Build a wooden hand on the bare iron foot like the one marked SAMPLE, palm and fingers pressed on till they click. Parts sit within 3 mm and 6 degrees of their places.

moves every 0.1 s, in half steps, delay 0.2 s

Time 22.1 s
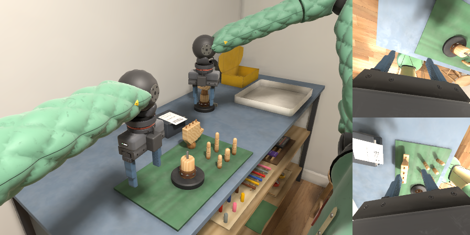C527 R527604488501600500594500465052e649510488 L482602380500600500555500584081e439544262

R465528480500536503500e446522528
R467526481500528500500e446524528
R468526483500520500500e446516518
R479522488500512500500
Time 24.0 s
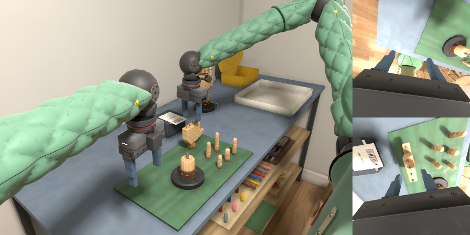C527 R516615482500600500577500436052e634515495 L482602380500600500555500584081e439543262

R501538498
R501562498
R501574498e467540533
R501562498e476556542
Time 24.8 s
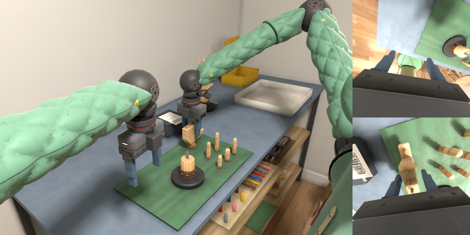C527 R516633483500600500577500436052e630524502 L482603381500600500555500584081e439543262

R501496496502500501460
R501498498500500500460
R501496498500500500460
R501496498500500500466
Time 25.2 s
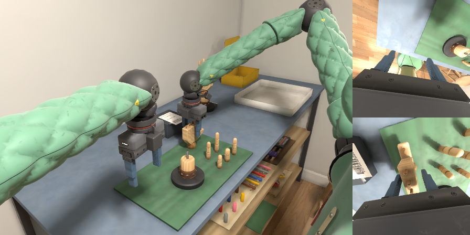C527 R516633482500600501577501436044e630524502 L482602380500600500555500584081e439543262

hold
hold
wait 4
R501476498
R501454496
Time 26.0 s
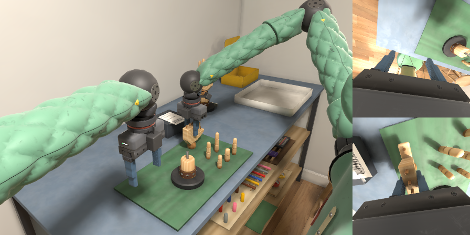C527 R516633482500600500577500436027e630524502 L482602380500600500555500584081e439543262

R501428488
R502412477
R499410453
R496420429
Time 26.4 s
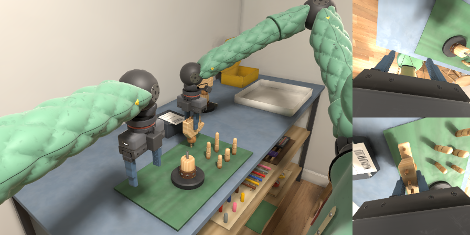C527 R516623481500600500577500436027e632522500 L482602380500600500555500584081e439543262

R491436408e473468476
R488448399e465490495
R486460395e454496499
R485466392e446502504
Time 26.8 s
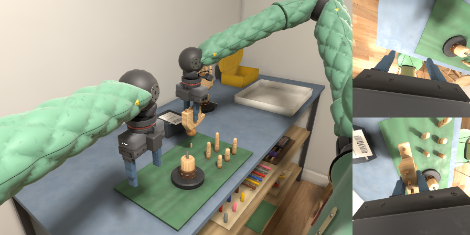C527 R515608466500600501577501436027e633514494 L482602380500600500555500584081e439543262

R484472391e438512508
R487478390e433514509
R490488410e437514510
R494496432e448518512
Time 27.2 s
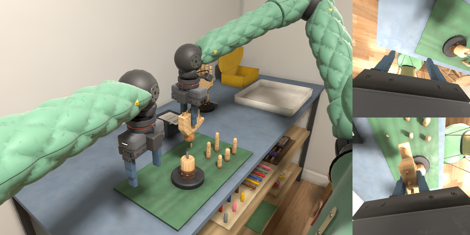C527 R512602444500600501577501436027e625514494 L482602380500600500555500584081e439543262

R498504462e462520512
R499508480
R502506494
R502504497
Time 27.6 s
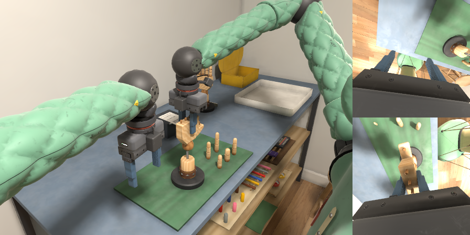C527 R510602432500600501577500436027e616516495 L482603380500600500555500584081e439543262

hold
hold
hold
hold
R501498498
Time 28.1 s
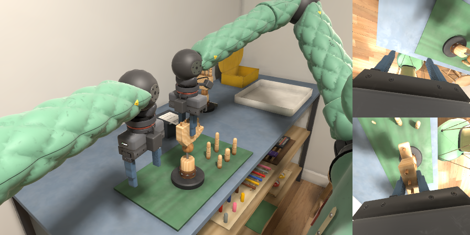C527 R510603432500600500577500436027e615516495 L482602380500600500555500584081e439543262

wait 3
R502498501
R502502501
R502506501
R501506498
R501508498
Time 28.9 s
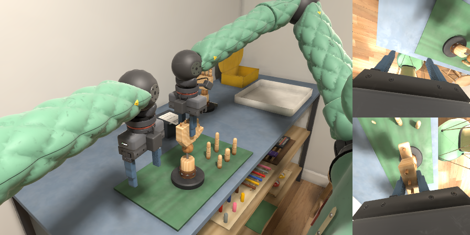C527 R510604432500600500577500436027e614516495 L482602380500600500555500584081e439543262

R501508498
hold
hold
hold
